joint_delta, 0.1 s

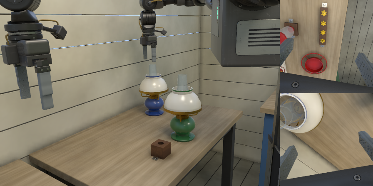R joints 121 74 -125 97 -84 7 79, 423 -576 1111, 0 -1 -100, -53 85 -1, 108. L joints 120 35 -128 106 -65 18 -148, 520 298 1143, 0 0 -100, -82 57 0, 110. Torso joints 880. Base. Camera 193 747 1279, 21 -94 -26, -98 -20 -5

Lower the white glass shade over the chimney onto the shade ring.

R492488516556502505568500 L500499500500500500501500 B500500500
